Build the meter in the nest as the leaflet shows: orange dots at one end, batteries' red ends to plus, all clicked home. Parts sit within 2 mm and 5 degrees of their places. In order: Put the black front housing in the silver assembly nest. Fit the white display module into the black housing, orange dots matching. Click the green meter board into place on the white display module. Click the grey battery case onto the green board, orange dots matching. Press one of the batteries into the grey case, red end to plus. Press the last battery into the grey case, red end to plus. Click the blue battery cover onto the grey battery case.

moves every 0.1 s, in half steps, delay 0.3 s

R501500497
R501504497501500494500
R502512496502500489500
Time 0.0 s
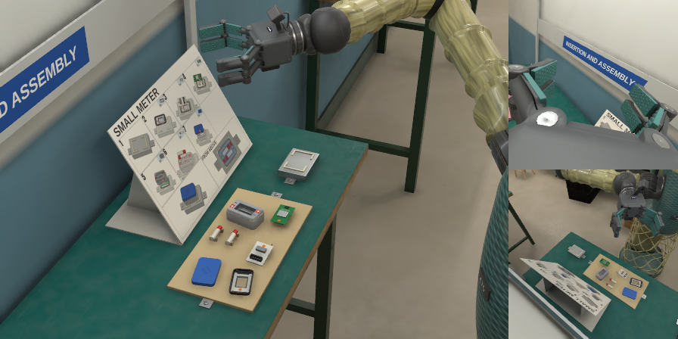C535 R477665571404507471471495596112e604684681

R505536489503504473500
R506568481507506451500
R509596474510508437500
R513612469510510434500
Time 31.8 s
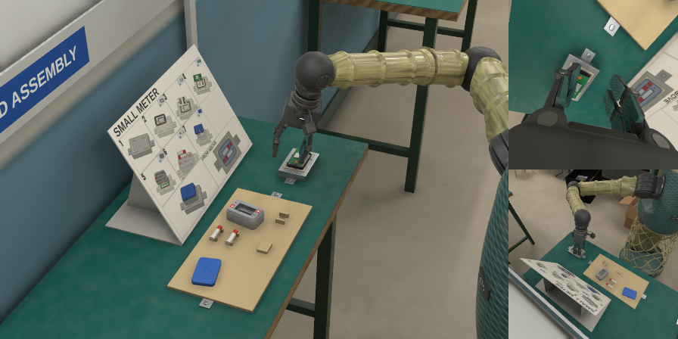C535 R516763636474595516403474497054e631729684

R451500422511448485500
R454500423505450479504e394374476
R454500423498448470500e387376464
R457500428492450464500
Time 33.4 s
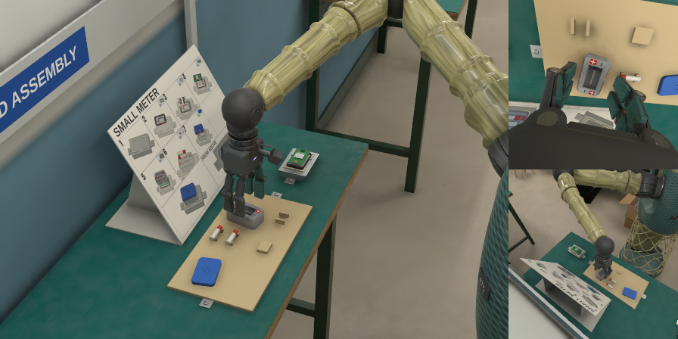C535 R491767597500600500445500416064e580679672

hold
hold
R501498497
hold
R501502497
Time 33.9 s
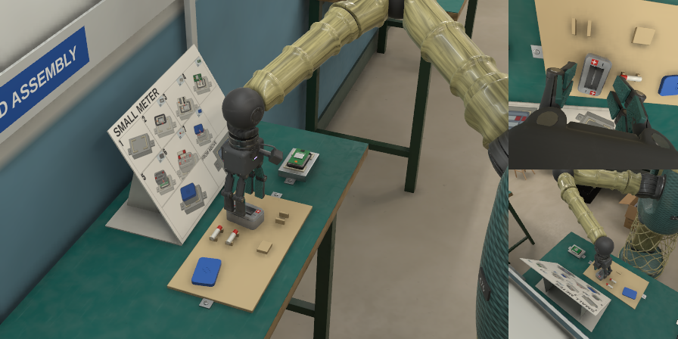C535 R492767597500600500445500416064e580679672

R502508499500500500495
R500516500
R500524500
R501526497
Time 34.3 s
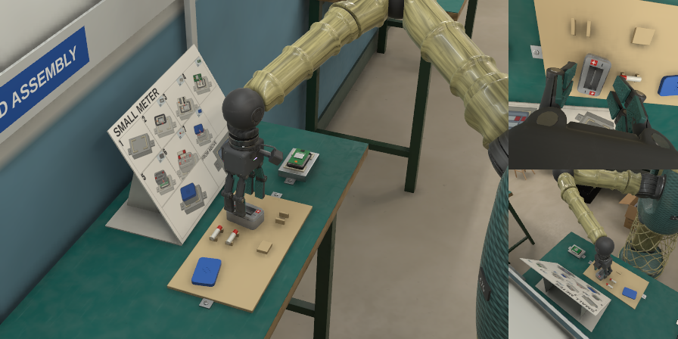C535 R492768597500600500445500416064e580679672

R502526499
R502520499
R502512499
hold
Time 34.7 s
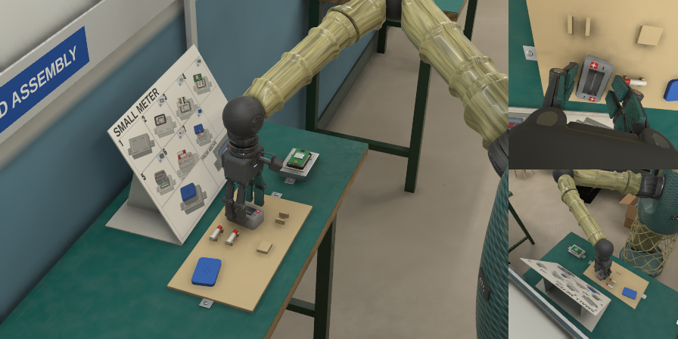C535 R492773597500600500445500416059e579680672

hold
R499498498500500500478
hold
R500500500
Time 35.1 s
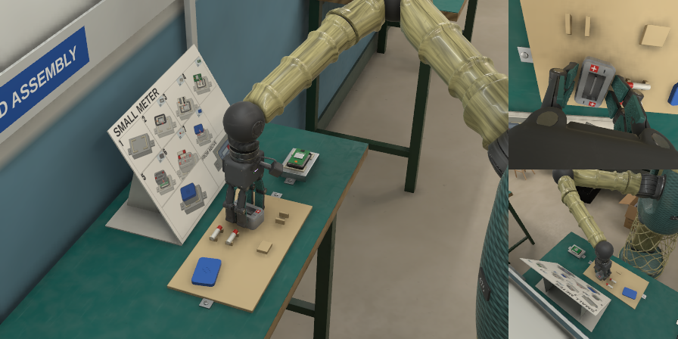C535 R492775597500600500445500416059e578680672

hold
hold
hold
R502492499
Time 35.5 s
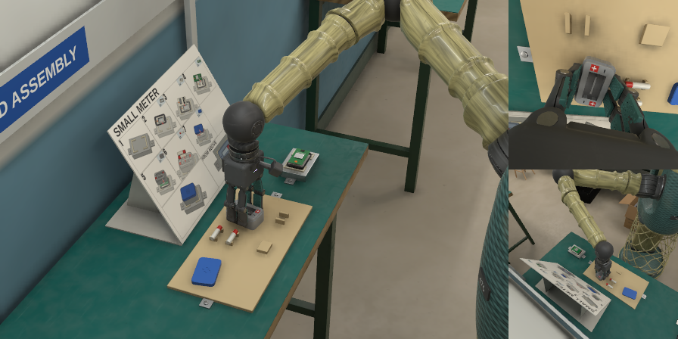C535 R492775597500600500445500416048e578680672

R502480503502504503500
R510458518509518516500
R522442536512532528500
R534442552512542535500
R540452565510548539500
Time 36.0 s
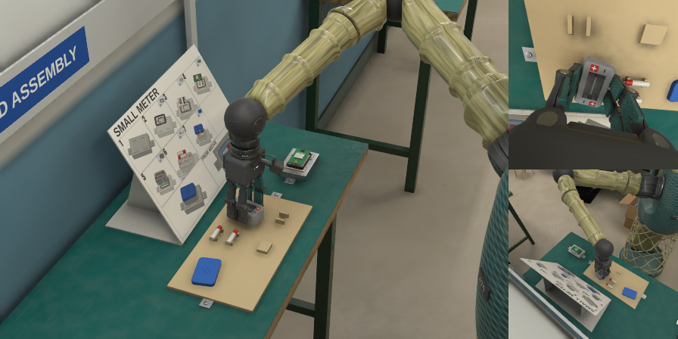C535 R492770599495600503440499420048e583681674

R543468572504552534500
R546486573496552522500
R548496576489554515500
R551498581485556513500e603628504
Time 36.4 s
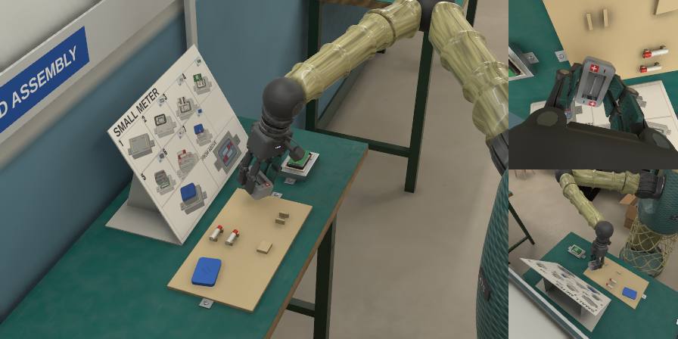C535 R501760613472595515418484445048e607699683

R556502585480560506500
R559504588475562493500
R556510585472560481500
R551524577471558469500
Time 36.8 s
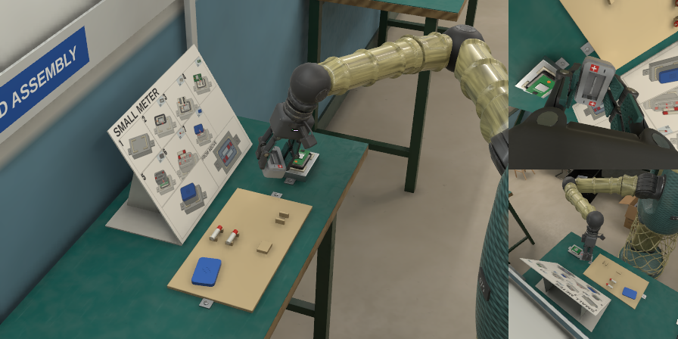C535 R512759630469594516405471485048e629727684

R542530561474552467500
R526524538482534474500
R514514517490518482500
R506504505
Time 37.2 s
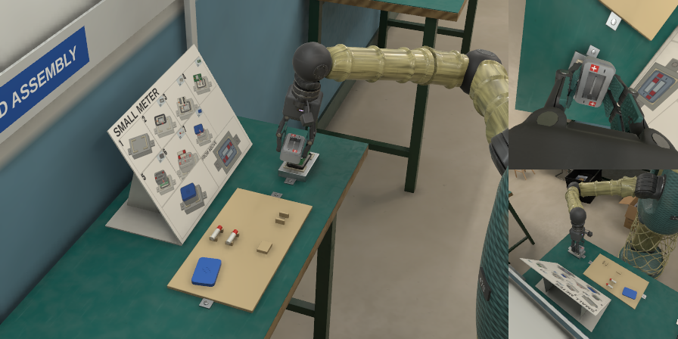C535 R522763645489599506404488527048e636736683

hold
hold
hold
hold
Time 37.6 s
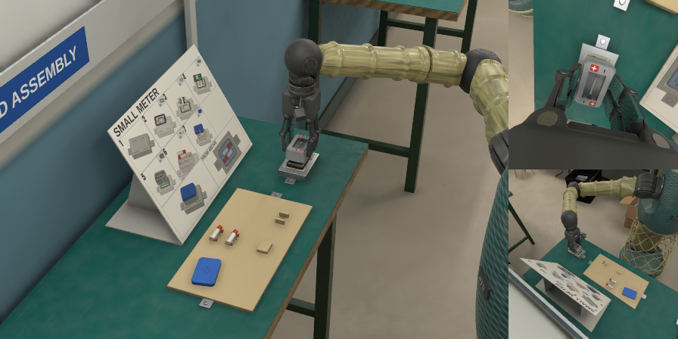C535 R525766650500600500408500539048e636736683

R501498497
R499500496
R499500498
hold
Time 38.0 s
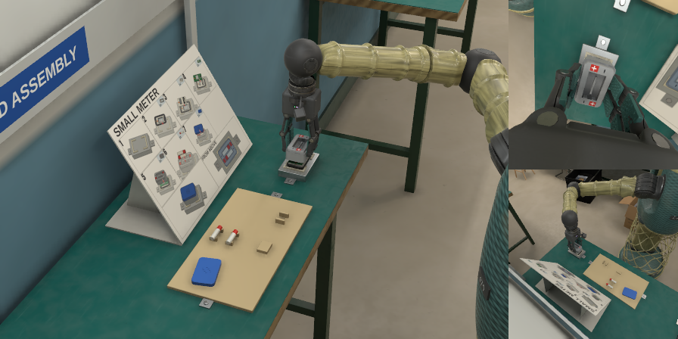C535 R525765649500600500408500539048e636736683

hold
hold
R501502497
R501506497500502500500
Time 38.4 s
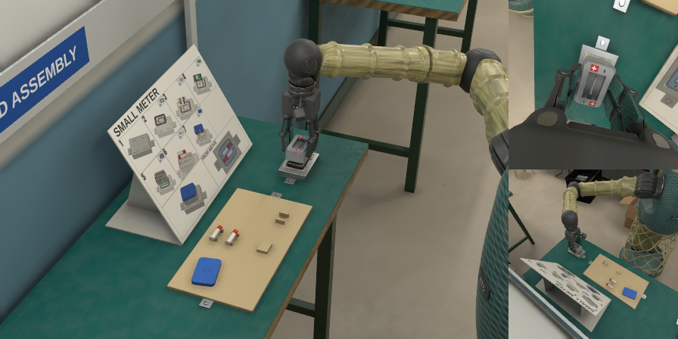C535 R525765649500600500408500539048e636736683

R502510499
R500512500
R500512500
R500510500
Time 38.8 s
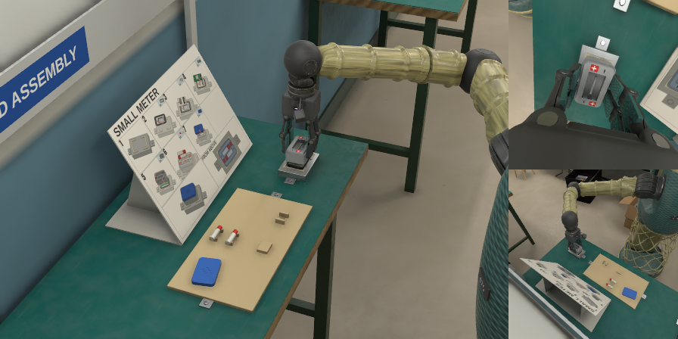C535 R525767649500600500408500540048e637736683

R501508497
R501508497
hold
hold
